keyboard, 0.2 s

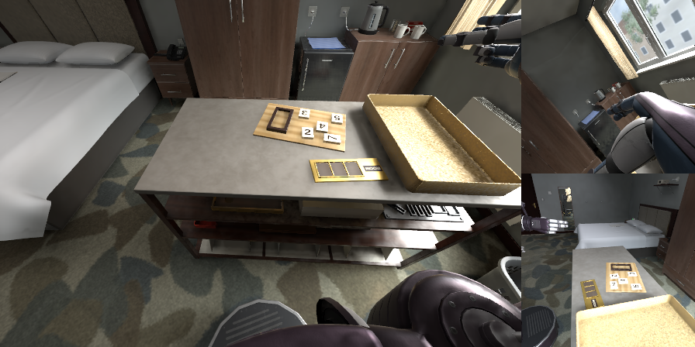R 317 88 357, -48 20 85, 86 -6 50, 81, tips 13 -11 103, 20 89 104, 5 90 105, -9 33 59, -18 33 54. Base. Head -17 50. Camera 1374, 0 77 64, 100 0 0

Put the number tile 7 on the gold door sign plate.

> ring 0 1 -4
